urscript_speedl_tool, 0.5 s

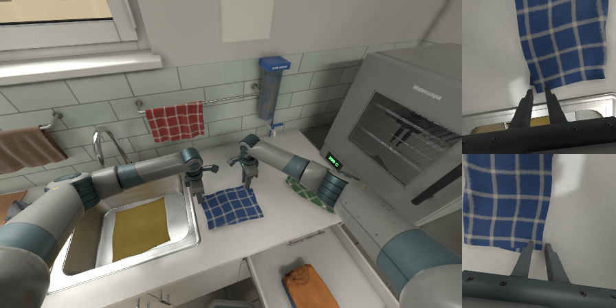R 74 736 525, 0 100 0, -29 0 96, 27. L -145 736 444, 0 100 -1, 29 -1 -96, 27. Base. Head 3 45. Camera 1669, 0 71 70, 100 0 0

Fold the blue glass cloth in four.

speedl(in_tool([0.000, 0.001, 0.001, 0.00, 0.00, 0.00]), a=5) # right
rq_move(201) # right
speedl(in_tool([-0.001, 0.000, 0.004, 0.00, 0.00, 0.00]), a=5) # left
rq_move(201) # left
set_base([0.000, 0.000, 0.000])
set_head([0.00, 0.00])
